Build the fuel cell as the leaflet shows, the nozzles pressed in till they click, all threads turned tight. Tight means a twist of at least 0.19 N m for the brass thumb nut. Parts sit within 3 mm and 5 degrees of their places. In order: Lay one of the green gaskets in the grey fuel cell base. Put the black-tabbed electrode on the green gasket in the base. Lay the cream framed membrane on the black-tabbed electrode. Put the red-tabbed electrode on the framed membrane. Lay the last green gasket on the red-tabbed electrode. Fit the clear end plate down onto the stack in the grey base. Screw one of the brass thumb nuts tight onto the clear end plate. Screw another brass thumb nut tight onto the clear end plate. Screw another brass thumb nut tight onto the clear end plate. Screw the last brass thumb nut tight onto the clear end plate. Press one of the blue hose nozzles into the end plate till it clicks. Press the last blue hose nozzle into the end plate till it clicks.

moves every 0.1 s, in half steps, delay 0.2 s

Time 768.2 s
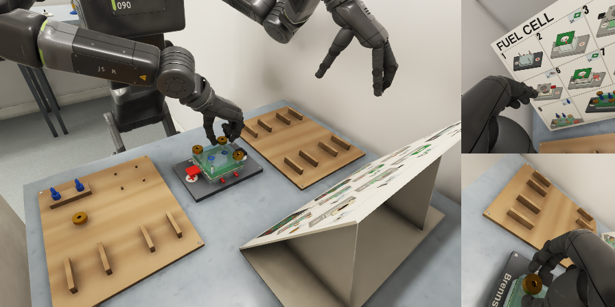C540 R495596382500600500585500553028t515525625i524568626m506569626r490540566l479539559e402526358 L558552373500600500420500560096t515512623i521394624m504394625r487393622l472395602e538543456

hold
R497498501500502500500t500504500i500496500m500496500
R497498501500506500500t500506500i500494500m500494500
R497498501499512502500t500506500i500494500m500494500
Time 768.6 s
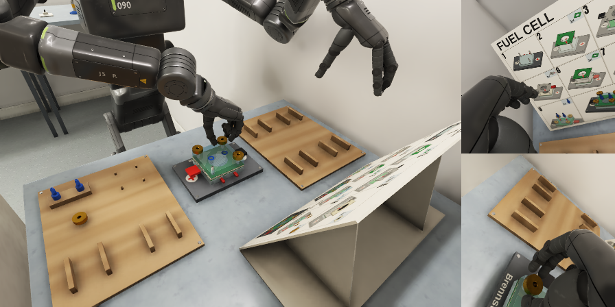C540 R495596382501600501583499556028t515525625i524568626m506568626r490540566l479539560e401528358 L558552373500600500420500560096t515512623i521394624m504394625r487393622l472395602e538543456

R499498502499518502500t500501499i500493499m500494499
R499498502500534500500t500505498i499497499m500497498
R497498501500552500500t501513496i498495498m500495497r500501498l500501498
R496498499500560500500t502520494i498493497m500492496r500500497l501500497e498468496
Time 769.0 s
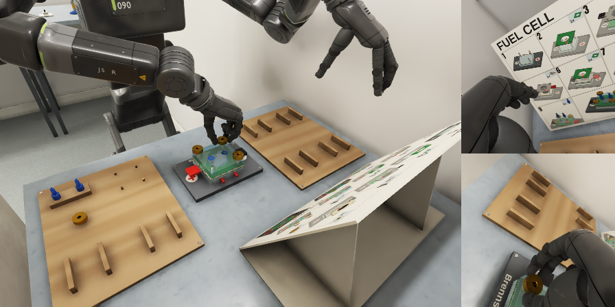C540 R495596382500600500588500548020t515528625i525562626m506563626r490540566l479539560e401527358 L558552373500600500420500560096t515512623i521394624m504394625r487393622l472395602e538543456

R497498501500562500500m500491496r500500497l501500497
R497498501500566500500t505516495m500490496r500500497l501500497
R498496499500572500500r500500497
R498496499501576498500t508515496i498493498m499489496r500500497l500500498
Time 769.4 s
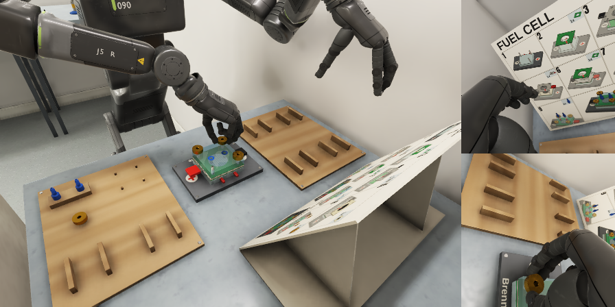C540 R495596382500600500600500503016t511532623i524561625m507565625r490540562l479539556e400522357 L558552373500600500420500560096t515512623i521394624m504394625r487393622l472395602e538543456

R498496499501592498500r500500497l500500498
R499498497500608500500e552544523
R498498496500618500500t510516496r500501498l500501498
R496498495499620502500e586534541
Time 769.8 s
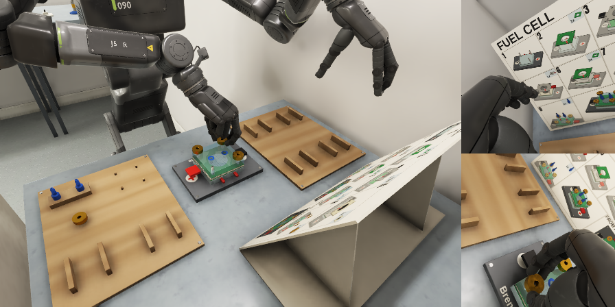C540 R495596382501600501589500454017t511532624i524561625m506565626r490540559l479539554e402528358 L559552373500600500420500560096t515512623i521394624m504394625r487393622l472395602e538543456

R497498501502620501500t512518495i498492497m500493497r499501498
R497498501501622503500
R498498503502622501500i498491497r500501499l500501499e587526564
R501500503499616502500e585496560
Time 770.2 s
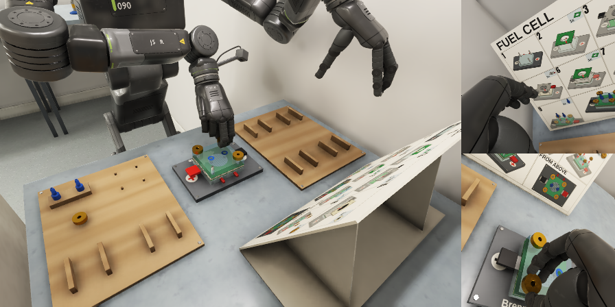C540 R495596382501600501527501404016t512530624i524562625m506560624r490541557l479540552e417536366 L558552373500600500420500560096t515512623i521394624m504394625r487393622l472395602e538543456

R502498504500580500500t515517494i498490497m500497499r500502499l500501499
hold
R501498498500508500500
R501498498
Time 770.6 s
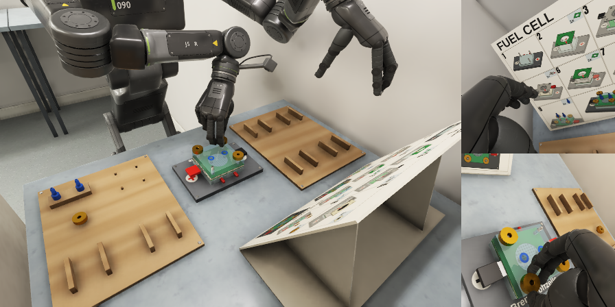C540 R495596382501600500463500407014t511532624i524563626m506560624r490543556l478542551e431538376 L558552373500600500420500560096t515512623i521394624m504394625r487393622l472395602e538543456

hold
R501498498501496498500t507509498i499493498m500498499
R501498498501486498500t501501500i500499500m500499500
R501498498500462500500t500499500i500501500m500501500e484470477
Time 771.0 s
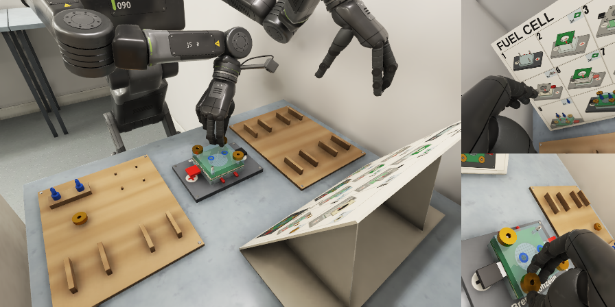C540 R495596382501600499462500408015t511532624i524563626m506560624r490543556l478542551e432539377 L558552373500600500420500560096t515512623i521394624m504394625r487393622l472395602e538543456

R503498499500428500500t501499500i500502500m500502500e469448460
R500498500500402500500t501498500i500502500m500503500
R499498502501388498500t501498500i500503500m500502500
R497498501500386500500t501497500i500503500m500503500
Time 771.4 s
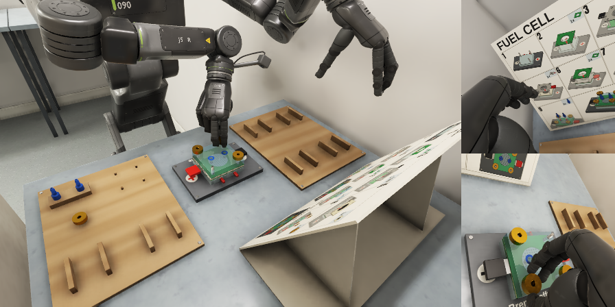C540 R495596382501600499494499400020t510529624i524565626m506563624r490543556l478542551e429534373 L559552373500600500420500560096t515512623i521394624m504394625r487393622l472395602e538543456

R497496501500386500500
R496498502500388500500e420468461
R496498502501388498500t502500500m500501500r500499502l500499501
R496496502501394498500t503500501i499500500m500502501r500498506l501498505e445456478
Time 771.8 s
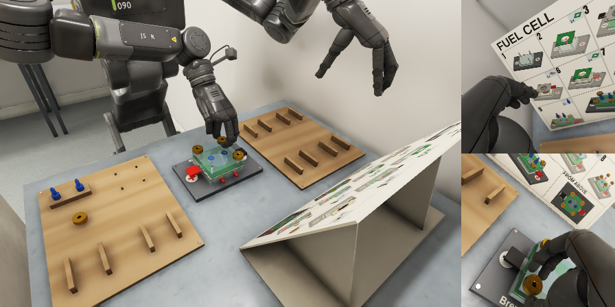C540 R495596382500600500566500425026t511526624i524568626m506566624r490543556l478542551e414527363 L558552373500600500420500560096t515512623i521394624m504394625r487393622l472395602e538543456

R496498502501406498500r500499504l500498504
R497498501501418498500t502500500r500497504l500499503
R498498499501440498500r500498504l501499503
R501494498499470497500
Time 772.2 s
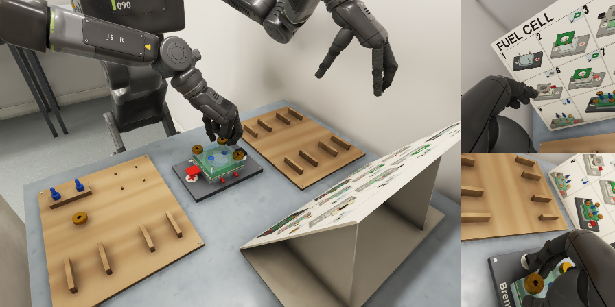C540 R495596382500600500599500486027t514526625i524568626m506568625r490541561l478540555e403519358 L558552373500600500420500560096t515512623i521394624m504394625r487393622l472395602e538543456

Rl501499502
R499498502500498500500r500501501l500500502
Rr500501501
R497498501r500501501
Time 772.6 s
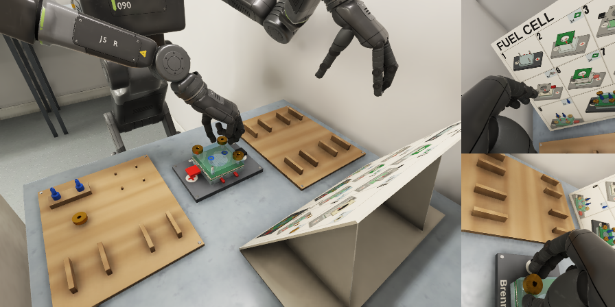C540 R495596382501600500600499506027t515526624i524568626m506568625r490539564l479538558e403514358 L558552373500600500420500560096t515512623i521394624m504394625r487393622l472395602e538543456

Rt500502500i500496500m500497500r500500501
R497498501500504500500t500504500i500494500m500495500
R499498502500506500500t500504500i500494500m500495500
R499498502500508500500t500504500i500493500m500498500
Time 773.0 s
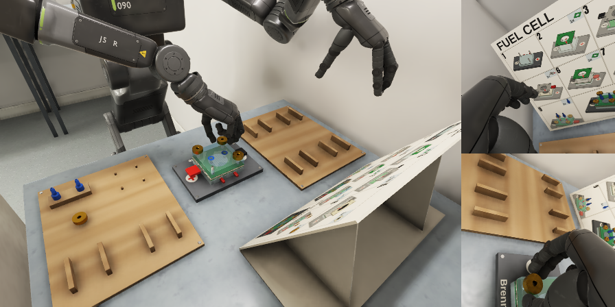C540 R495596382501600500600499506024t515527624i524566626m506566625r490540566l479539559e403514358 L558552373500600500420500560096t515512623i521394624m504394625r487393622l472395602e538543456

R496500502500516500500t501504499i500496499m500497499
R495500504502548501500t502515496i499493497m500493497r500501498l500501498e488560499
R496500502502582501500t503520493i498490496m500490496r500500497l501500497e498590506
R496498499500606500500t503521493i498489496m500489495r500500497l501501497
